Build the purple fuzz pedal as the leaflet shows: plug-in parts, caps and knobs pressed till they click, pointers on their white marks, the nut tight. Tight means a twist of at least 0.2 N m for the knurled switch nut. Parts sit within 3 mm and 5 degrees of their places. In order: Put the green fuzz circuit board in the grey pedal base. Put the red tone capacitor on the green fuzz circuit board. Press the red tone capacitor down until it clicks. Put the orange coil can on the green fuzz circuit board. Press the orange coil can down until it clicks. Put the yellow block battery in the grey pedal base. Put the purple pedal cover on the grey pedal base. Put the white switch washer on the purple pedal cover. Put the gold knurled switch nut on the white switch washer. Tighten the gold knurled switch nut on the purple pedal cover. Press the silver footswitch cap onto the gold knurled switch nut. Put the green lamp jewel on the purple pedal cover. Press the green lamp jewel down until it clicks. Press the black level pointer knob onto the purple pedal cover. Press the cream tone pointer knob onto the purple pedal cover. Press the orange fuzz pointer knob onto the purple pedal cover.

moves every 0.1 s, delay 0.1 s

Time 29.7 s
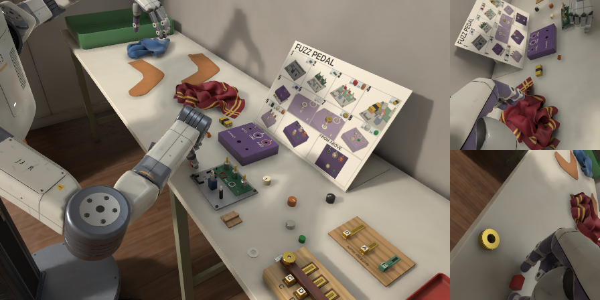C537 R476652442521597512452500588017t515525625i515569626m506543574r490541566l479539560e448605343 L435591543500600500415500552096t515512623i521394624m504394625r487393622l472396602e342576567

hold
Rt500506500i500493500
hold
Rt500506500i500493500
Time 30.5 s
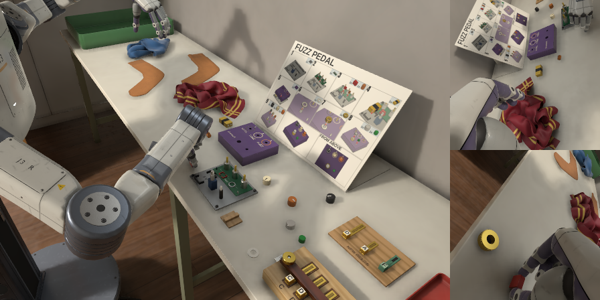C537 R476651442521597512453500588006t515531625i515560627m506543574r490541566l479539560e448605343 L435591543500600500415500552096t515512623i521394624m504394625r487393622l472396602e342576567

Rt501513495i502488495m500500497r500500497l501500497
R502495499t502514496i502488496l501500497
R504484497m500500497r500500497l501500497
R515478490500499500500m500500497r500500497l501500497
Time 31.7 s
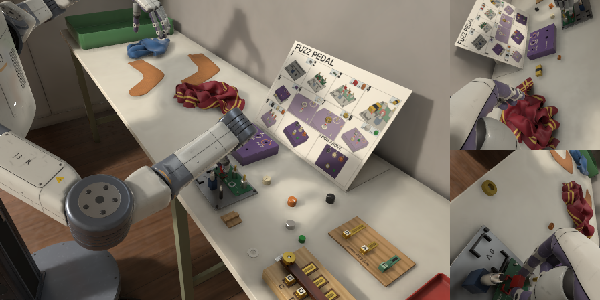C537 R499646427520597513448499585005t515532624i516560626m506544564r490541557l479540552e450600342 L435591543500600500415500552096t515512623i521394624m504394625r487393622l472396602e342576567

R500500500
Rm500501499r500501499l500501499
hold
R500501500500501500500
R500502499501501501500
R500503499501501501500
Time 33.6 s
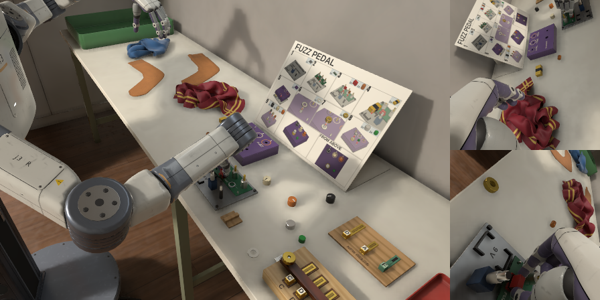C537 R499647427520597514449498586005t515532624i516560626m506545563r490543556l478542551e449601342 L435591543500600500415500552096t515512623i521394624m504394625r487393622l472396602e342576567

hold
hold
hold
R497494503498503504500
R494490507495506509500
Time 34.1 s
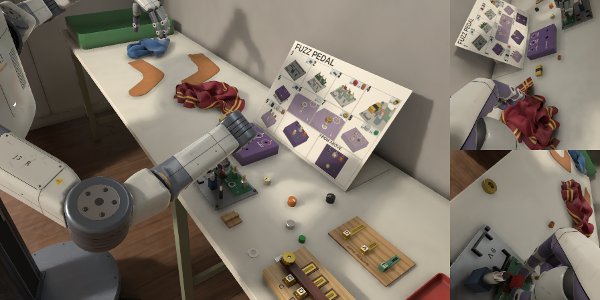C537 R499646427520597513450498586005t515532624i516560626m506545563r490543556l478542551e450600343 L435591543500600500415500552096t515512623i521394624m504394625r487393622l472396602e342576567

R488492514492511517500
R483500518489516524500
R479505521488519530500
R478508521489520533500e507502529
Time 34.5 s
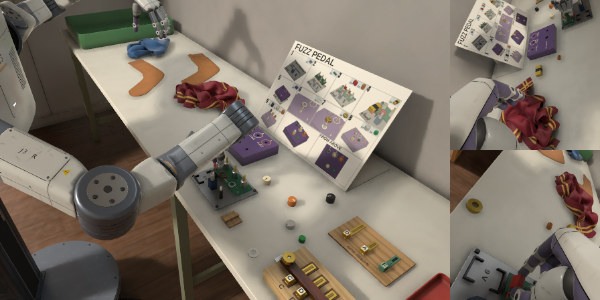C537 R492644432494600500466498594005t515532624i516560626m506545563r490543556l478542551e453599351 L435591543500600500415500552096t515512623i521394624m504394625r487393622l472396602e342576567

R479509520492520533500e503506524
R480510518494519531500
R483511515497516526500
R487513511498512520500
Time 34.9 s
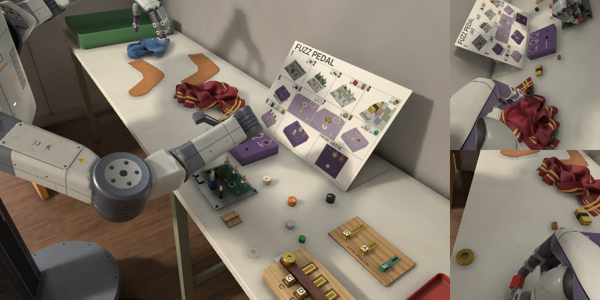C537 R482647440451587497493500600005t515532624i516560626m506545563r490543556l478542551e454603360 L435591543500600500415500552096t515512623i521394624m504394625r487393622l472396602e342576567

R493514506499508511500
R497515502500504505500
hold
R499504500
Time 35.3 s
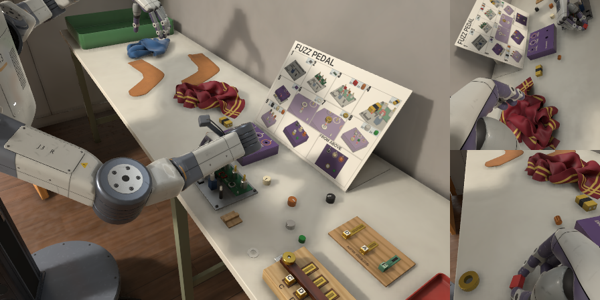C537 R479653442438579502503500600005t515532624i516560626m506545563r490543556l478542551e452607362 L435591543500600500415500552096t515512623i521394624m504394625r487393622l472396602e342576567

hold
hold
hold
Rt501506498i501494498
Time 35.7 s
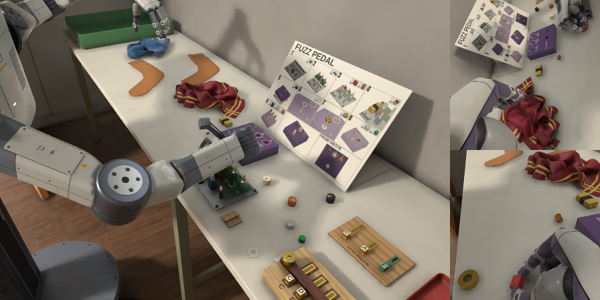C537 R479653442438579502503500600005t515532624i516560626m506545563r490543556l478542551e452607362 L435591543500600500415500552096t515512623i521394624m504394625r487393622l472396602e342576567

R500500500t500499500i500499500
Rt500498500i500502500
Rt500496500i499504500
Rt500492500i499510499m500500502r500499502l500499501
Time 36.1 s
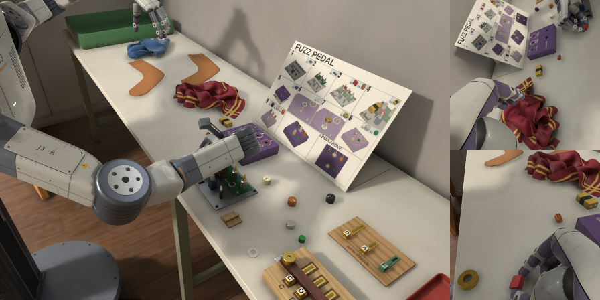C537 R479653442438579502503500600009t515529624i515562626m506545563r490543556l478542551e452607362 L435591543500600500415500552096t515512623i521394624m504394625r487393622l472396602e342576567

Rm500497504r500497503l500498505
Rt500497500i500505500m500500505r500498506l500499504
Rm500500506r500499504l501498504
Rm500500506l501499504
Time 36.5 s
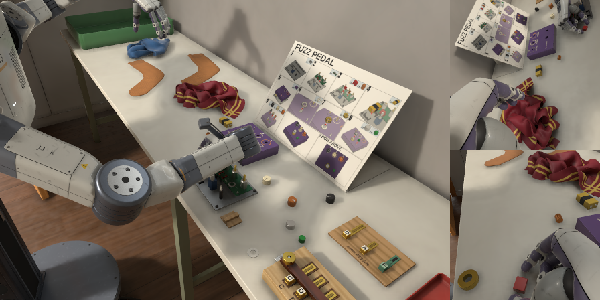C537 R479653442438579502503500600019t515523624i515570625m506544568r490540561l478540555e452607361 L435591543500600500415500552096t515512623i521394624m504394625r487393622l472396602e342576567

Rm500500505r500500502l501499504
R499499500500500494500m500499503r500500502
R497498500499500483500m500500502r500500502
R495498500499499471500r500500502e497489465
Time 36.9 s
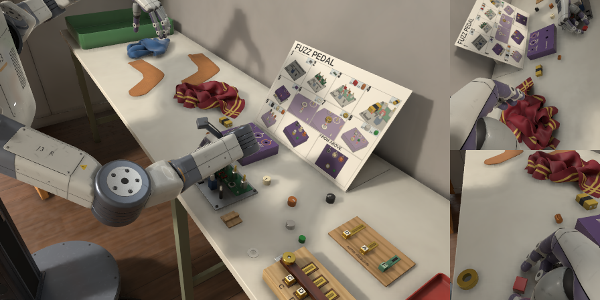C537 R479653442447585501503500600018t515524624i515570626m507543573r490540564l479539559e452606358 L435591543500600500415500552096t515512623i521394624m504394625r487393622l472396602e342576567

R493498500499499462500m500501501r500500502
R492499499499499458500r500500502
R491500500499499456500
R492501500499499457500
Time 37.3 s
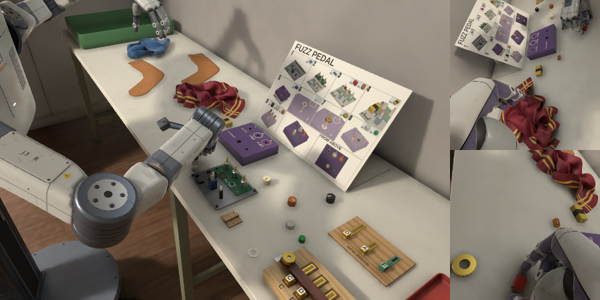C537 R478653442500600499502501600018t515524624i515570625m507544574r490540566l479539559e449601343 L435591543500600500415500552096t515512623i521394624m504394625r487393622l472396602e342576567

R492503500500499460500e491501481
R493504500500499463500e490510487
R494504500500499465500 Le501499500
R495504500499500468500
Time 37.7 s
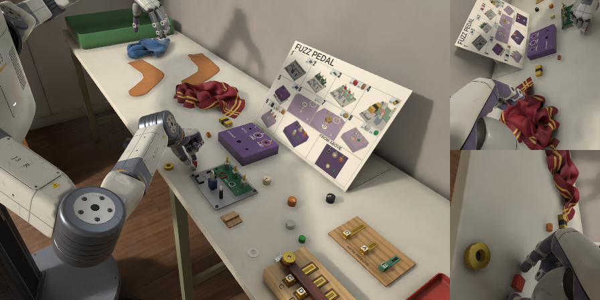C537 R477653442551586500501500600018t515524624i515569625m507544574r490540566l479539559e445604337 L435591543500600500415500552096t515512623i521394624m504394625r487393622l472396602e342576567

R497503500499500474500
R498502500500500480500
R500502500500500489500
R500501500
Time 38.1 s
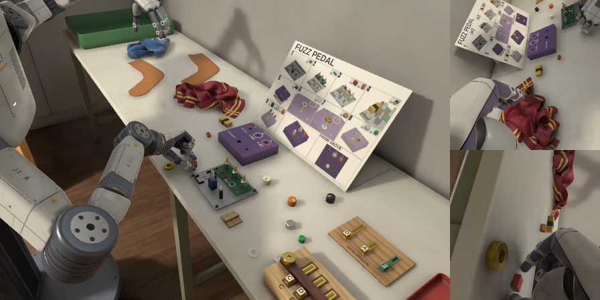C537 R476653442573569500501500600018t515524624i515570626m507544574r490540566l479539559e441612336 L435591543500600500415500552096t515512623i521394624m504394625r487393622l472396602e342576567

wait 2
Ri500498500
Rt500504500i500495500
Ri500494500
Rt500504500i500494500
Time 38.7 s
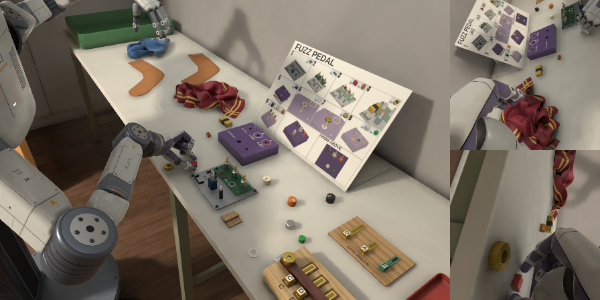C537 R477653442573568500501500600015t515526624i515567626m507544574r490540566l479539559e441612336 L435591543500600500415500552096t515512623i521394624m504394625r487393622l472396602e342576567

Rt500504500i500494500
Ri500494500
Rt500503500i501494500
Rt500499500i500498499
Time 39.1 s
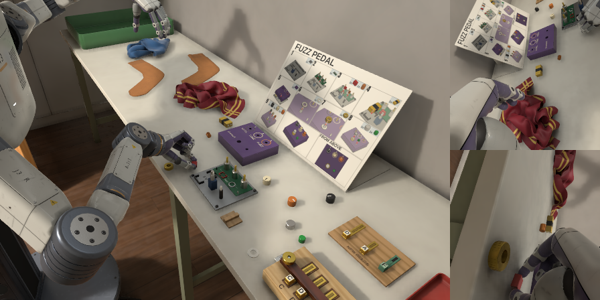C537 R477653442573568500501500600008t515529624i515560626m507544574r490540566l479539559e441612336 L435591543500600500415500552096t515512623i521394624m504394625r487393622l472396602e342576567

Rt501505499i501494498m500500499r500500499
Rt501510497i501491496m500500497r500500497l500501498
Rt501513496i502489496l501500497
R501496500500500507500m500500497r500500497l501500497
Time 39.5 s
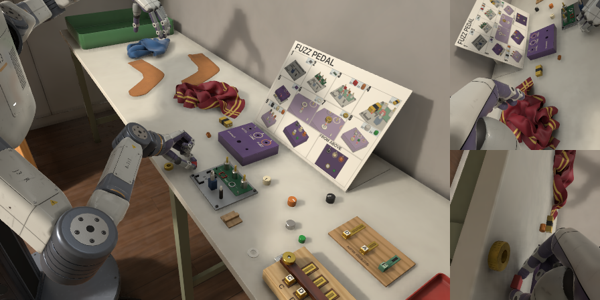C537 R477653442573568500501500600006t515530624i516558625m507544572r490540564l479539558e441612336 L435591543500600500415500552096t515512623i521394624m504394625r487393622l472396602e342576567

R504488500500500517500t501512497m500500497r500500497l501500498
R507485500500500527500i502489496m500500497r500500497l500500498
R507489500500500534500m500500497r500500497l500500498
R508494500500500537500e514477508
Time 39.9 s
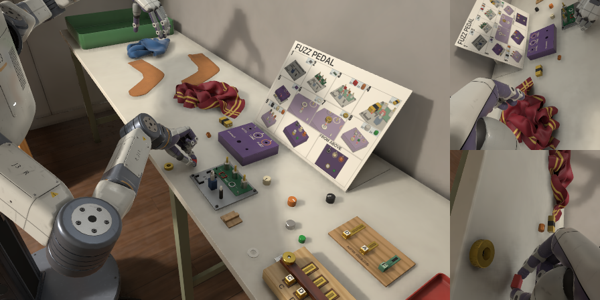C537 R477650442553585499501500600006t515530624i516558625m507544569r490540561l479539555e447601337 L435591543500600500415500552096t515512623i521394624m504394625r487393622l472396602e342576567

R509496500500501540500m500500497r500501497l500501498e507500515
R510497500500501544500e503519525
R508500501501500547500t502512497m500500497l500501498e504522534
R509501501501500548500m500500497r499501499
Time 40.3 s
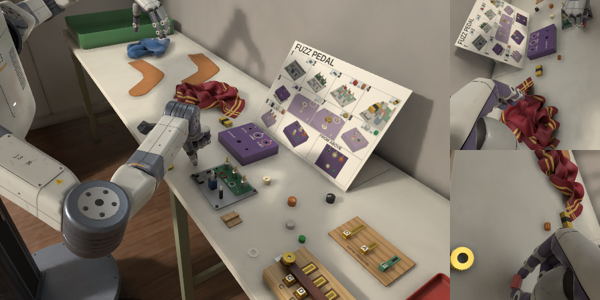C537 R479649442499600499501501600006t515530624i516558625m507544566r491541558l479540553e449605346 L435591543500600500415500552096t515512623i521394624m504394625r487393622l472396602e342576567

R508504501501500545500
R507508501501500536500
R504513500501500524500m500501499r500501499l500501499
R502510499500500512500
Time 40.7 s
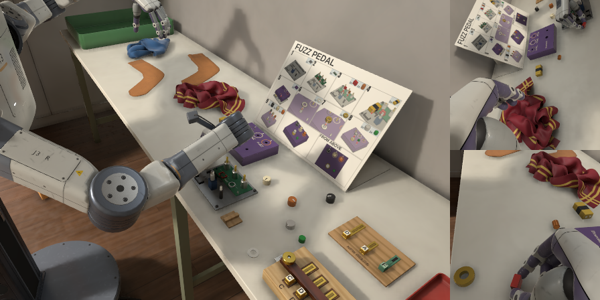C537 R480651442445584500500500600006t515530624i516558625m507544563r490541557l478541552e452608362 L435591543500600500415500552096t515512623i521394624m504394625r487393622l472396602e342576567

hold
hold
hold
hold
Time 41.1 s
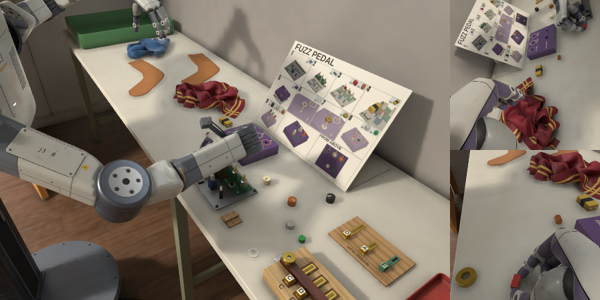C537 R480652442440580500500500600006t515530624i516558625m507545562r490542556l478541551e452608364 L435591543500600500415500552096t515512623i521394624m504394625r487393622l472396602e342576567

Rt501507498i501494498r500501500
Rt500501500i500499500r500501500
Rt500498500i500502500r500499500
Rt500496500i500504500r500499500
Rt500493500i499509500m500500502r500499502l500499501
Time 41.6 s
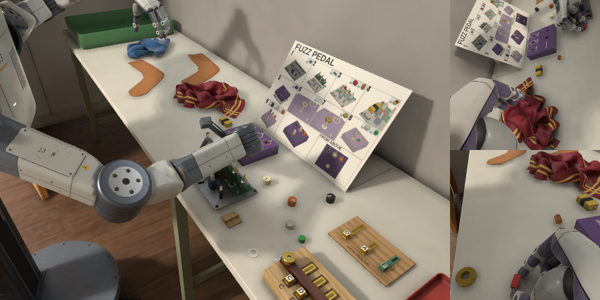C537 R480652442440580500500500600009t515529624i516560625m507545562r490542556l478541551e452608364 L435591543500600500415500552096t515512623i521394624m504394625r487393622l472396602e342576567

Rm500499505r500500504l500499503
Rt500498500m500499506r500499503l501497504
Rm499500506r500499506l501499505
R499499500500500494500m499500506
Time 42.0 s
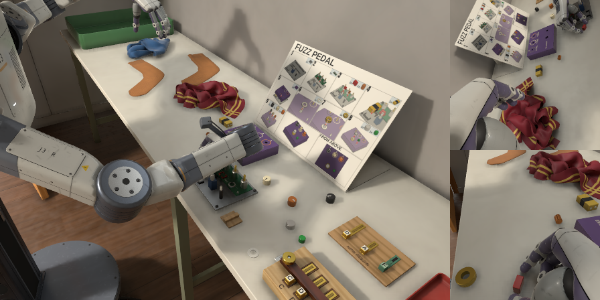C537 R480652442440580500500500600018t515523624i515569626m507544568r490541560l478539554e452608364 L435591543500600500415500552096t515512623i521394624m504394625r487393622l472396602e342576567

R496498500500500482500m500499505r500500504l500500503
R493497500499500470500r500500502
R491497500499500464500m500500502r500500502l500500502
R491497500500500466500e493492464
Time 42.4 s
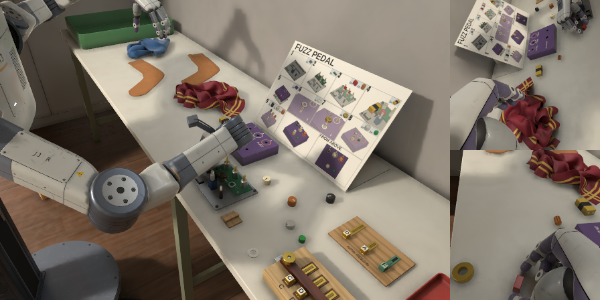C537 R480652442465594499500501600017t515524624i515569626m507543573r490540565l478539558e450607352 L435591543500600500415500552096t515512623i521394624m504394625r487393622l472396602e342576567

R493498500501500472500
R496499500501500481500
R498500500
R499500500500500498500
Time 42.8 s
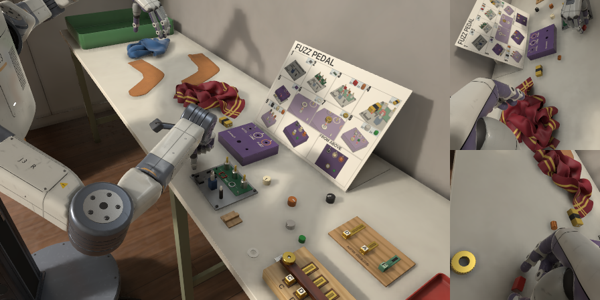C537 R478652442500600500501500600017t515524624i515569626m506544574r490540566l478539559e448606344 L435591543500600500415500552096t515512623i521394624m504394625r487393622l472396602e342575567

hold
hold
R501500499t500504500i500495500
R502500499500501500500i500494500
R502500499t500504500i500494500
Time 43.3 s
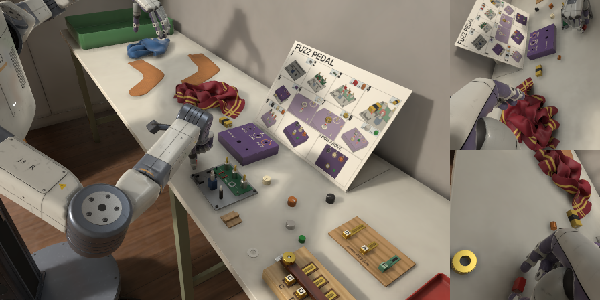C537 R478652442500600500501500600014t515526624i515567626m506544574r490540566l478539559e448606344 L435591543500600500415500552096t515512623i521394624m504394625r487393622l472396602e342575567

Rt500504500i500494500
Ri501494500
Rt500503500i501494500
Rt499500500i500497499
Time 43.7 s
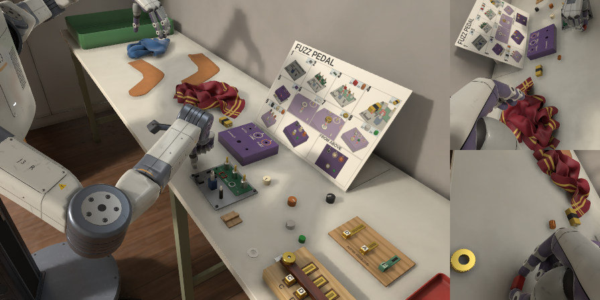C537 R479652442500600500502500600007t515530624i516560626m506544574r490540566l478539559e448606343 L435591543500600500415500552096t515512623i521394624m504394625r487393622l472396602e342575567

Rt500505499i500494498m500500499r500500499
Rt501510497i501490496m500500497r500500497l501500497
R500498500t502513496i502489496
R502489498500498500500m500500497r500500497
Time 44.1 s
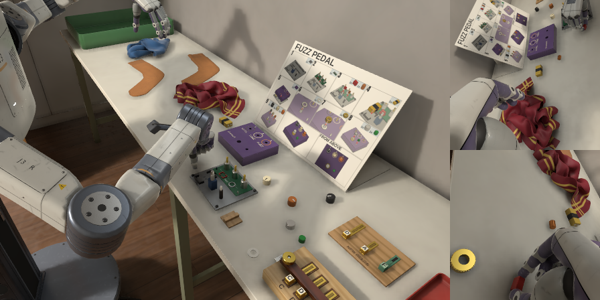C537 R479652442500600500502500600006t515530624i516558625m506544572r490540564l479539557e448606343 L435591543500600500415500552096t515512623i521394624m504394625r487393622l472396602e342575567

R507480495500494500500t501513496i502488496m500500497r500500497l501501498
R521479485500484500500t501512497m500500497l501501498
R534484476500475500500m500500497r500500497l500500498
R542488471500469500500m500500497l500500498
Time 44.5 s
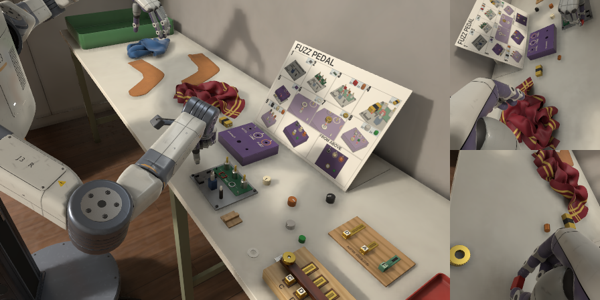C537 R484645438500600499487501599006t515531624i516559625m506544569r490540561l479540555e450601345 L435591543500600500415500552096t515512623i521394624m504394625r487393622l472396602e342575567

R539493472500469501500m500500497r500501497l500500498
R529502480500476500500
R517511488500486500500m500500497l500501498
R507511494500494500500r499501498
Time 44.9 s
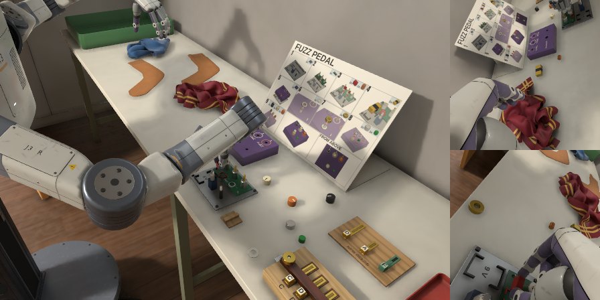C537 R498644428500600500452500588006t515531624i516558625m506544566r491541558l479540552e454598354 L435591543500600500415500552096t515512623i521394624m504394625r487393622l472396602e342575567

hold
hold
R500500501499500499500m500501499r500502499l500501500
hold
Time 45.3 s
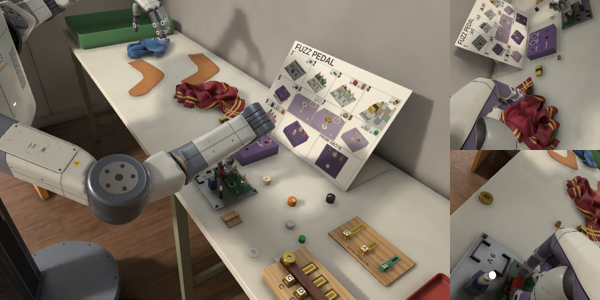C537 R499646427500600501449499586006t515531624i516558625m506544564r490542556l478541551e454599355 L435591543500600500415500552096t515512623i521394624m504394625r487393622l472396602e342575567

R500500500
R499501499500500499500
R499501499501501497500
R499502500502502497500
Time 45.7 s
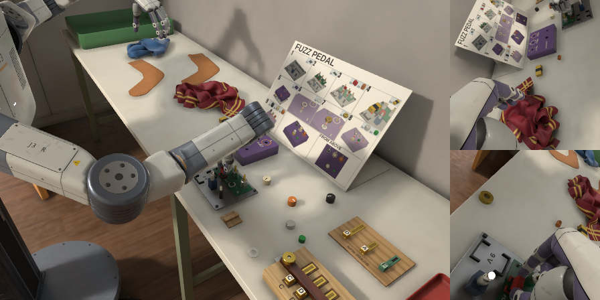C537 R499646427501600500449501586006t515531624i516558625m507545563r490543556l478542551e454599354 L435591543500600500415500552096t515512623i521394624m504394625r487393622l472396602e342575567

R499503500
R500504500
R501504500
R500505500
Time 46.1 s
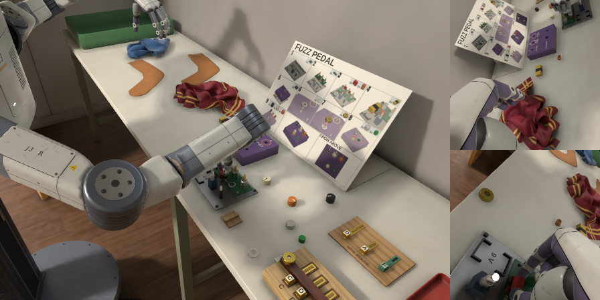C537 R499647427503600502451500587006t515531624i516558625m507545563r490543556l478542551e453600353 L435591543500600500415500552096t515512623i521394624m504394625r487393622l472396602e342575567

R500505500
hold
R500502500
R500500500
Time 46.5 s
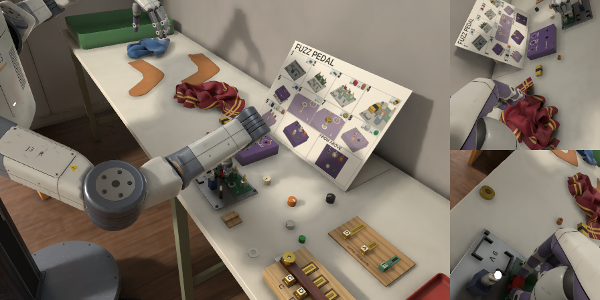C537 R499648427503600502451500587006t515531624i516558625m507545563r490543556l478542551e453600353 L435591543500600500415500552096t515512623i521394624m504394625r487393622l472396602e342575567

hold
hold
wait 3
Rt501507498i501494498
Rt500501500i500499500
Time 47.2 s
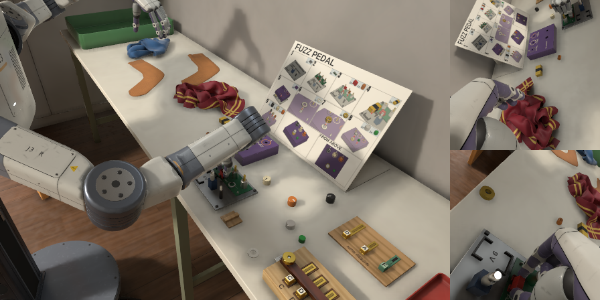C537 R499648427503600502451500587007t515530624i516559626m507545563r490543556l478542551e453600353 L435591543500600500415500552096t515512623i521394624m504394625r487393622l472396602e342575567

Rt500498500i500502500
Rt500497500i500503500
Rt500497500
hold
Rt500501500i499503500m500498503r500498504l501498502
Rm500499503r500499503l500499503
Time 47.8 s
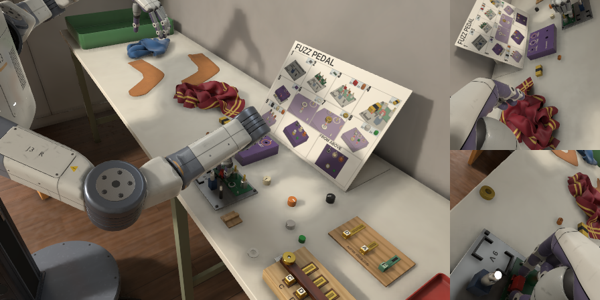C537 R499648427503600502451500587012t515527624i516562626m507545563r490543556l478542551e453600353 L435591543500600500415500552096t515512623i521394624m504394625r487393622l472396602e342575567

Rm500499507r500498507l501498506
Ri500501500m500501505r500500504l500499504
R500497500m500500503r500500504
R500492500m500500502r500500502l500500502
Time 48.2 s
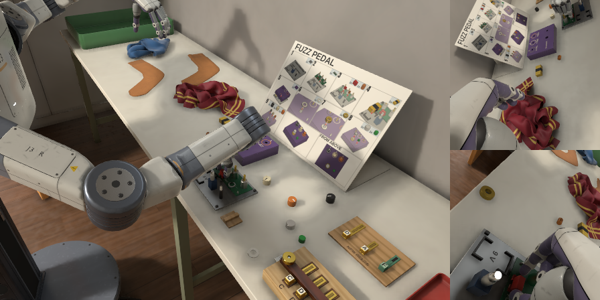C537 R499648427503600502451500587011t515528624i515565626m507544570r490541562l478539557e453600353 L435591543500600500415500552096t515512623i521394624m504394625r487393622l472396602e342575567

R499488502m500500502r500500502
R498490506499500501500
R496495509499500502500m500500502r500499501l500500501
R496500511499500503500m499500502r500499501
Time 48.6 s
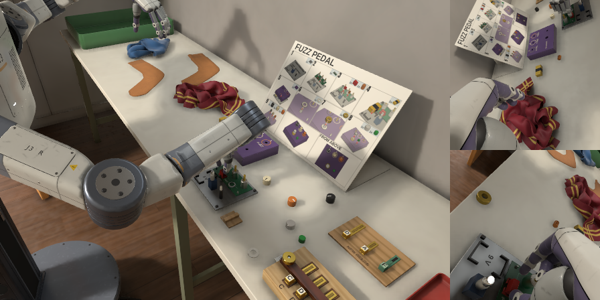C537 R498644429503600501451500587011t515528624i515565626m507544571r490541565l478539558e454599354 L435591543500600500415500552096t515512623i521394624m504394625r487393622l472396602e342575567

R497502510499500502500r500499501
Rm500500502l501500501
hold
Rm500500501
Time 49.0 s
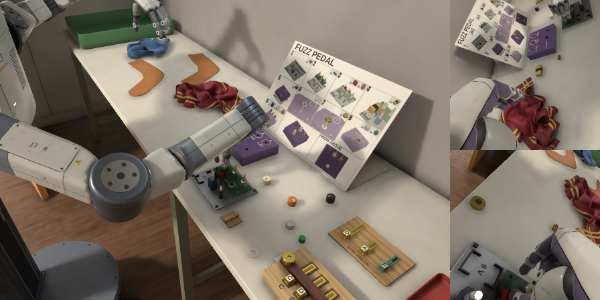C537 R497644432500600500451500587011t515528624i515565626m506544574r490540566l479539560e454599356 L435591543500600500415500552096t515512623i521394624m504394625r487393622l472396602e342575567

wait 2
R500502500
R500504500
R500506500
R500507500
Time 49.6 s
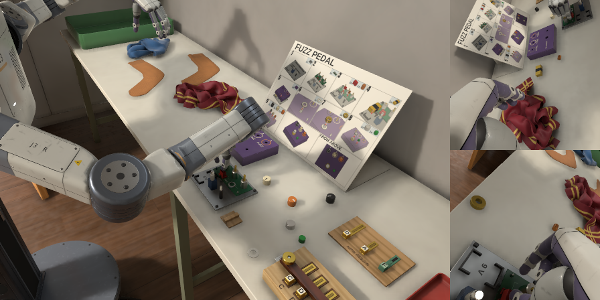C537 R497645432501600500451500587011t515528624i515565626m506544574r490540566l479539560e454599356 L435591543500600500415500552096t515512623i521394624m504394625r487393622l472396602e342575567

R500509500
R500512500
R500514500
R500515500
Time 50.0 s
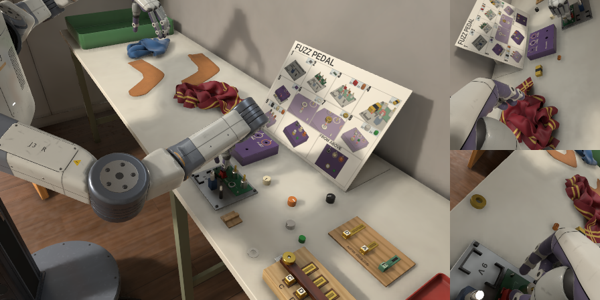C537 R497645432501600500451501587011t515528624i515565626m506544574r490540566l479539560e454599357 L435591543501600500415500552096t515512623i521394624m504394625r487393622l472396602e342575567

R499515500
R501501500500500501500
Rt500501501
Rt500501501
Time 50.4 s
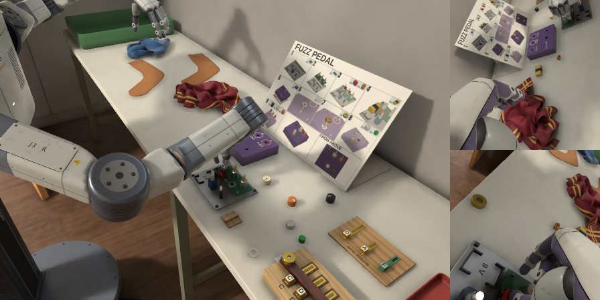C537 R498645432501600499451501587011t515528624i515565626m506544574r490540566l479539560e454599357 L435591543500600500415500552096t515512623i521394624m504394625r487393622l472396602e342575567

R499502500
hold
hold
hold
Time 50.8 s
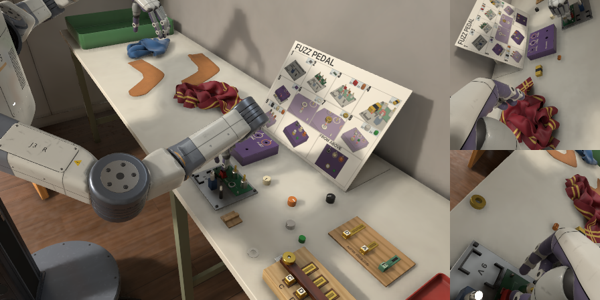C537 R497645432501600500451501587011t514528625i515565626m506544574r490540566l479539560e454600357 L435591543500600500415500552096t515512623i521394624m504394625r487393622l472396602e342575567

Li499500500m500508500r500502501
Li497500500m500530494r500525500l501510505
Li495500500m501553474r501555484l504540505
Rt501501499 Li495500500m502550454r502559458l507562483
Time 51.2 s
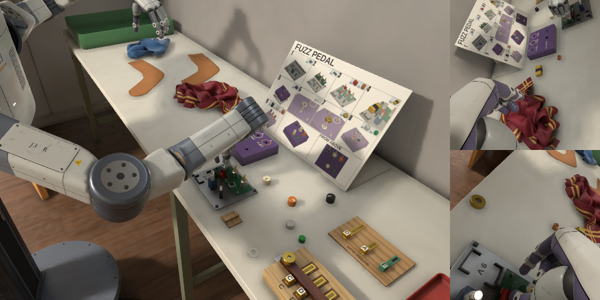C537 R497645432501600500451501587011t514528625i515565626m506544574r490540566l479539560e454599357 L435591543500600500415500552086t515512623i518395624m504428617r488423620l473411609e342575567

Lm502529458r502537446l506551456
Rt501502499 Lm501509476r501512463l503523457
Ll500502475
Lm500500498r500499497l500499494
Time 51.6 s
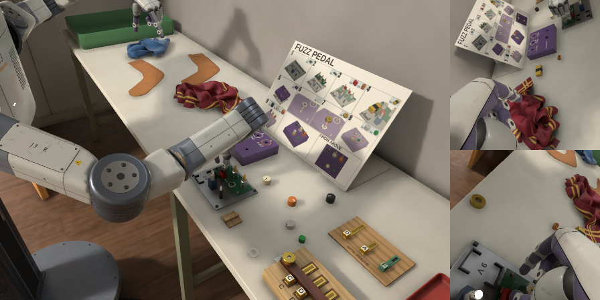C537 R497645432501600500451501587011t515528624i515565626m506544574r490540566l479539560e454600357 L435591543500600500415500552072t515512623i515395624m506456576r490460568l479462565e342575567

Rt501502500 Lr500499499l501500498
Ll501500498
R499502500500499501500 L502502499t500495502i500510502
L508507492498496501500t500488502i500517502
L515513483496492503500t500489501i500516501
L521518477494490503500t500488500i500511500
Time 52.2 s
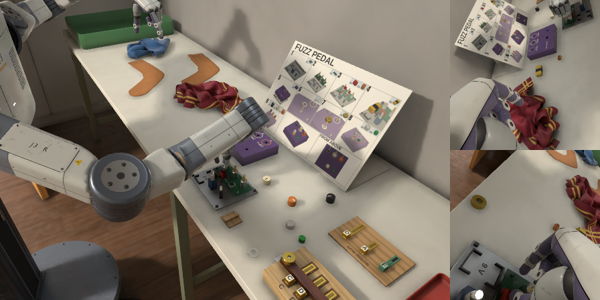C537 R497645432500600500450501587010t515529624i515565626m506544574r490540566l479539560e454600357 L437593541499600498413500549057t515504625i515408626m506456575r490459567l479461560e345578567

R500500499t502502500 L525521473493489503500t500490500i500511500
R499489496500501500500 L525522473492488503500t500489500i500512500
R497476489500504500500t501501500 L525522472492487503500t500489500i500511500
R494466473501509500500t499499500 L524521472492487503500t500490500i500512500
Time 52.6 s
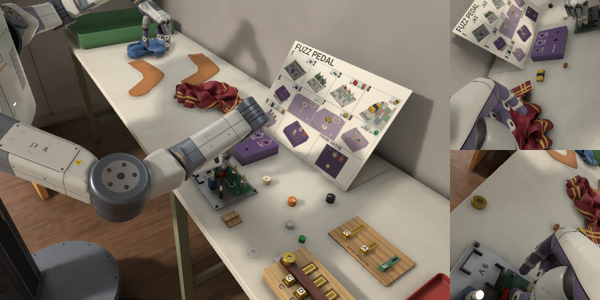C537 R497643431500600499451501587009t516530624i515565626m506544574r490540566l479539560e454598354 L446601530496599488406500535036t515491625i515423626m506456575r490459567l479461560e355586566

R490466455500514500500t499498500 L524521471492488502500t500491500i500506500
R488469442500517500500e478488437 L524521471492488501500t500491500i500505500
R487472438500519501500e471486436 L523522472493488501500t500498500
R487473437501520501500e466484438 L524522473492487501500t500493499i501511498m500500499r500500498l500499498
